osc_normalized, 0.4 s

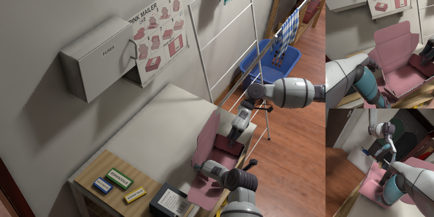R 568 -157 840, 9 36 -93, -9 93 35, 7, tips 21 40 153, 23 80 155, 9 55 83. L 524 88 888, 6 -31 -95, -100 -3 -6, 113, tips 21 8 153, 30 -125 155, 6 -126 154. Base. Camera 249 825 2094, 41 -55 -73, -80 -60 0

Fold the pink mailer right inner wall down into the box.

[0.000, 0.000, 0.000, 0.000, 0.000, 0.000, 0.92, 0.001, -0.016, 0.006, 0.000, 0.000, 0.000, 0.000, -0.001, 0.025, -0.009, 0.097, -0.047, -0.414, -0.022, 0.068, -1.00, 0.000, 0.008, 0.000, 0.000, -0.026, -0.007, 0.000, -0.006, 0.000, 0.000, 0.000, 0.000]
